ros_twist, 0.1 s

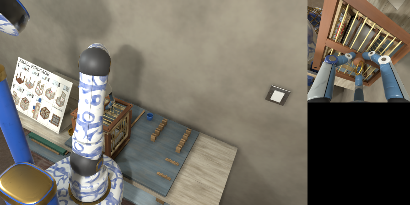R 400 177 268, 0 0 -100, 100 -2 0, 20, tips 0 -17 145, 15 10 146, -16 10 145. Base. Camera -366 -392 1107, 71 29 -64, 44 -89 9

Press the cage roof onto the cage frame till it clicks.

twist: {linear: {x: 0.002, y: -0.002, z: -0.031}, angular: {x: 0.03, y: -0.04, z: 0.01}}
gripper: {position: 0.031}
thumb: {thumb_x: 0.000, thumb_y: 0.000, thumb_z: 0.000}
index: {index_x: 0.000, index_y: 0.000, index_z: 0.000}
middle: {middle_x: 0.000, middle_y: 0.000, middle_z: 0.000}
cmd_vel: {linear: {x: 0.000, y: 0.000}, angular: {z: 0.00}}
